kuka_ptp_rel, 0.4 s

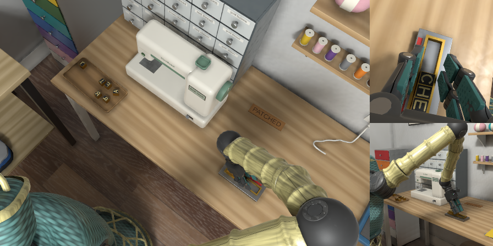R joints 140 39 12 126 92 70 163, 550 -440 60, -11 -53 -84, -98 21 0, 34. Torso joints 542. Camera 176 -281 1286, 36 11 -93, 44 -90 6

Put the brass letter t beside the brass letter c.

PTP_REL {A1 1.96, A2 -0.52, A3 1.47, A4 1.31, A5 0.25, A6 1.42, A7 -1.64}
